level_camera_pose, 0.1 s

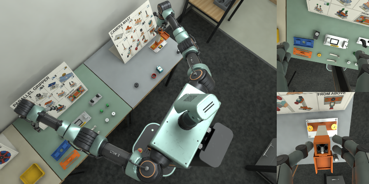R 202 1243 940, 1 100 1, 69 -1 73, 37, tips 0 -28 145, 12 26 147, -12 27 147. L -491 1127 232, 0 100 0, 54 0 84, 126, tips 0 75 145, 12 -74 147, -12 -74 147. Base. Camera 1434, 3 94 33, 100 -3 0
R550811485501600501569499573037t500500500i500500500m500500500 L377782308500600500554500584126t500500500i500500500m500500500 B500500500

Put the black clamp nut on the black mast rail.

R550810485501600501569499573037t500501500m500501500
